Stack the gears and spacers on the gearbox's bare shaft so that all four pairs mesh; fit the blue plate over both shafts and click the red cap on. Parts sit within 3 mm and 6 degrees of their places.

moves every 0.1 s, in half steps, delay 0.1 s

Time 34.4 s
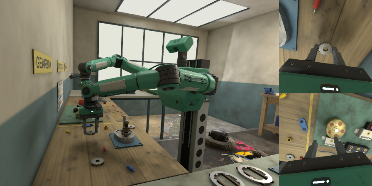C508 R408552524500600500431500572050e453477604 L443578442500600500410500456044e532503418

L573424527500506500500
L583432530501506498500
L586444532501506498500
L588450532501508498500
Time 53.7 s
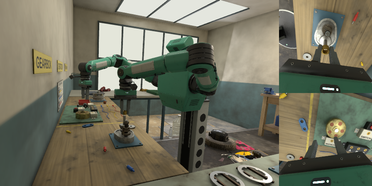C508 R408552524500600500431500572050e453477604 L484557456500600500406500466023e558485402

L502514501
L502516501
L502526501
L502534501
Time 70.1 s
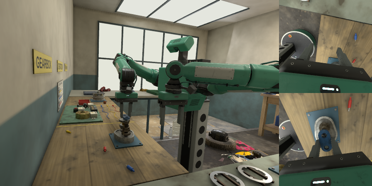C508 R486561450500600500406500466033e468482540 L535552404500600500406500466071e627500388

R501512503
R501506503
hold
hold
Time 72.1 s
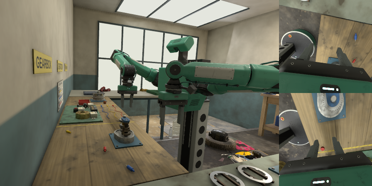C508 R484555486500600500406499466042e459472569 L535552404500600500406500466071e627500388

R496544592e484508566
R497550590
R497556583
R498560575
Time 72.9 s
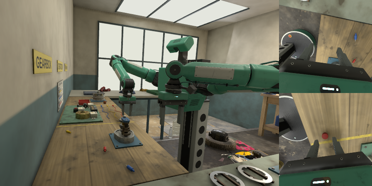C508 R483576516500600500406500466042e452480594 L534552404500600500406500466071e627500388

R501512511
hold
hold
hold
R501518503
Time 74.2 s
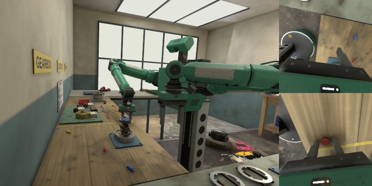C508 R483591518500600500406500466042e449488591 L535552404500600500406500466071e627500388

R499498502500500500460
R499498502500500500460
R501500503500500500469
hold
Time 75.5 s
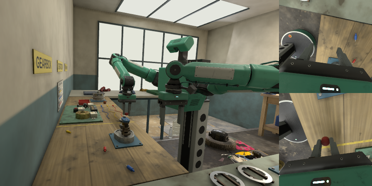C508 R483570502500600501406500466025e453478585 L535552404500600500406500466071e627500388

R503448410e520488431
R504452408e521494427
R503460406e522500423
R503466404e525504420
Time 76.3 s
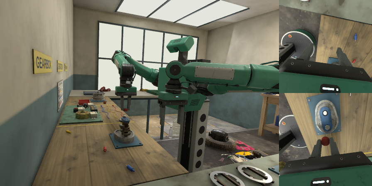C508 R484554464500600501406501466025e464475553 L535552404500600500406500466071e627500388

R500500470
R501502484
R501502492
hold
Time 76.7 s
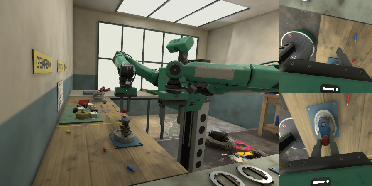C508 R484555456500600501406500466025e466478546 L534552404500600500406500466071e627500388

hold
R501498504
hold
hold
R501506504
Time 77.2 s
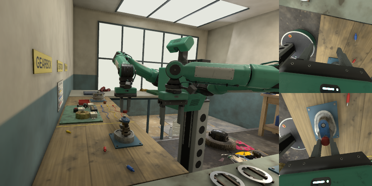C508 R484555455500600500406500466025e467478545 L535552404500600500406500466071e627500388

R501516504
R501518504
R501512503
R501510503
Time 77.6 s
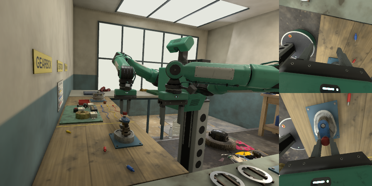C508 R484557456500600500406500466025e466480545 L535552404500600500406500466071e627500388

R501510503
R501510503
R501510503
R501506503
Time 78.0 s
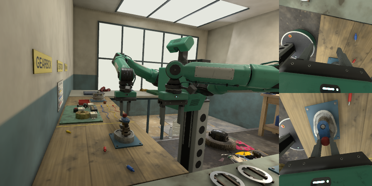C508 R484560455500600500406500466025e466481545 L535552404500600500406500466071e627500388

hold
hold
R501500504500500500510
R501500504500500500509
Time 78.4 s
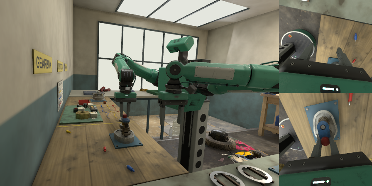C508 R484561455500600500406500466025e466481544 L535552404500600500406500466071e627500388

hold
hold
R499496502
R501486503
R502478501
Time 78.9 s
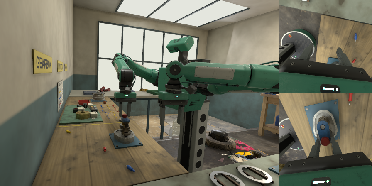C508 R484561456500600501406500466034e466481545 L535552404500600500406500466071e627500388

R502478501
R502482501
R501488503
hold
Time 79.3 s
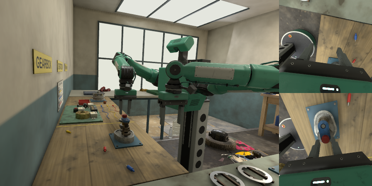C508 R484558455500600500406500466034e466480545 L535552404500600500406500466071e627500388

hold
R501498503500500500466
hold
hold
hold
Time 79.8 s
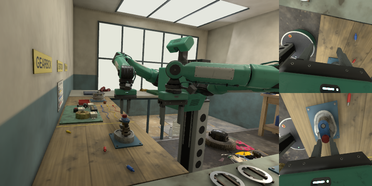C508 R484557455500600501406500466013e466479545 L534552404500600500406500466071e627500388

hold
R501502503
R501506503
R501508504
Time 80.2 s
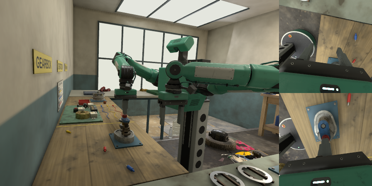C508 R484557455500600501406500466000e466480545 L535552404500600500406500466071e627500388

R499508504
hold
R501502503
hold
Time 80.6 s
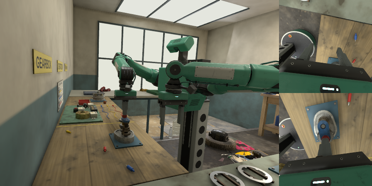C508 R484559455500600500406500466000e466480545 L535552404500600500406500466071e627500388

hold
R501506503
R501512503
R501516503
R501520503
R501522503
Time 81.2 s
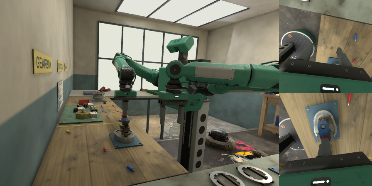C508 R484559455500600500406500466000e466481545 L535552404500600500406500466071e627500388

R501526503
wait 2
R501520503
R501512503
R501508503
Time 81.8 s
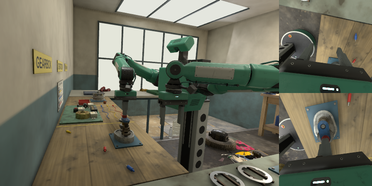C508 R484559455500600500406500466000e466481544 L535552404500600500406500466071e627500388

R501504503
R501502503
hold
hold
R501484503
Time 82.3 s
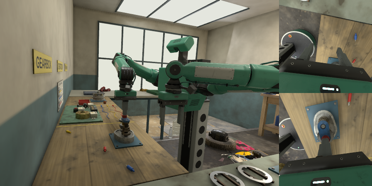C508 R484559455500600501406500466000e466481545 L534552404500600500406500466071e627500388

R502464505500500500540
R505436516500500500540e505466516
R511420531498500499540e504452531
R514418545498500499540
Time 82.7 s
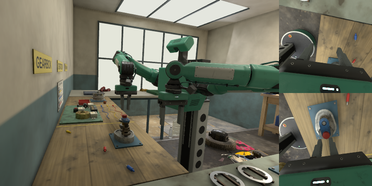C508 R485552456500600501406500466021e466477547 L534552404500600500406500466071e627500388

R514428551500500500540
R512448544
R510466533
R509482524
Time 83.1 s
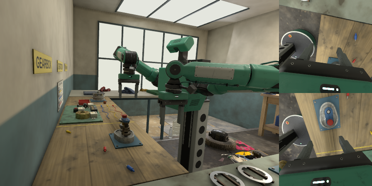C508 R487537466500600500406500466080e466467556 L535552404500600500406500466071e627500388

R506492519
hold
hold
R501498503
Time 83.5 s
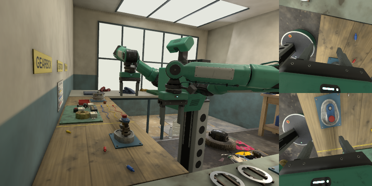C508 R488535469500600500406500466080e466466559 L534552404500600500406500466071e627500388

hold
hold
hold
hold
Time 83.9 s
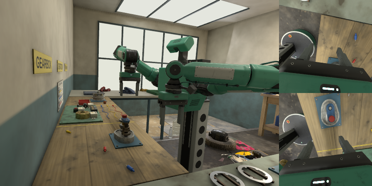C508 R488535469500600500406500466080e466466559 L535552404500600500406500466071e627500388

hold
hold
hold
hold
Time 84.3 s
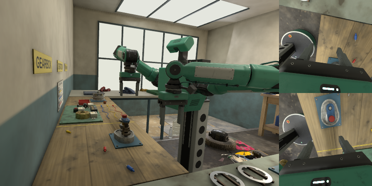C508 R488535469500600500406500466080e466466559 L535552404500600500406500466071e627500388

done
